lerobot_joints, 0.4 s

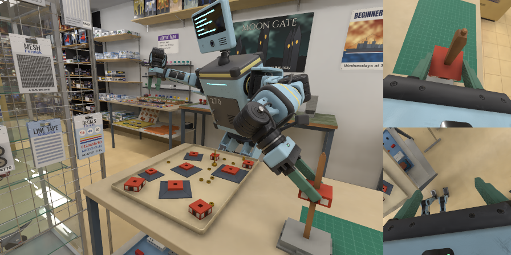R joints 132 60 -77 119 -79 104 -119, 438 -278 314, 17 0 -98, 0 -100 0, 110. L joints 119 56 -110 54 54 -92 -70, 518 717 153, -24 73 -64, 95 32 0, 59. Torso joints 403. Base. Camera 976 865 386, -58 -78 -25, -81 59 3
{"right_j1.pos": 132.2, "right_j2.pos": 59.7, "right_j3.pos": -77.1, "right_j4.pos": 119.1, "right_j5.pos": -78.9, "right_j6.pos": 103.6, "right_j7.pos": -118.6, "right_grip.pos": 100, "left_j1.pos": 119.4, "left_j2.pos": 56.4, "left_j3.pos": -110.2, "left_j4.pos": 53.8, "left_j5.pos": 53.9, "left_j6.pos": -91.7, "left_j7.pos": -70.4, "left_grip.pos": 54, "t1.pos": 403.1, "forward.pos": 0.0, "left.pos": 0.0, "turn_left.pos": 0.0}

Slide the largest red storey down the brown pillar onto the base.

{"right_j1.pos": 132.2, "right_j2.pos": 59.7, "right_j3.pos": -77.1, "right_j4.pos": 119.1, "right_j5.pos": -78.9, "right_j6.pos": 103.6, "right_j7.pos": -118.6, "right_grip.pos": 100, "left_j1.pos": 110.4, "left_j2.pos": 51.9, "left_j3.pos": -112.5, "left_j4.pos": 46.4, "left_j5.pos": 57.3, "left_j6.pos": -83.1, "left_j7.pos": -66.1, "left_grip.pos": 45, "t1.pos": 403.2, "forward.pos": 0.0, "left.pos": -0.1, "turn_left.pos": 0.0}
